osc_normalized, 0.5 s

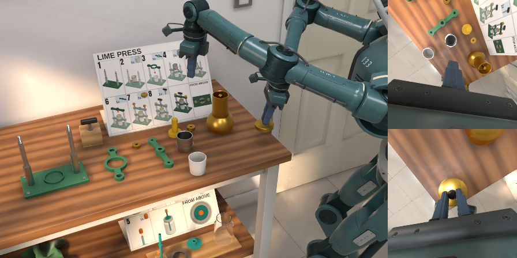R 403 45 108, 22 9 -97, 38 -93 0, 17. L 631 152 296, 9 0 -100, -3 -100 -1, 0. Base. Camera 155 1408 993, 29 -78 -56, -94 -34 -1

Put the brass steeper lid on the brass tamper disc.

[0.462, -0.124, 0.440, -0.007, -0.013, 0.001, 1.00, 0.000, 0.000, 0.000, 0.000, 0.000, 0.000, 1.00, 0.000, 0.000, 0.000]
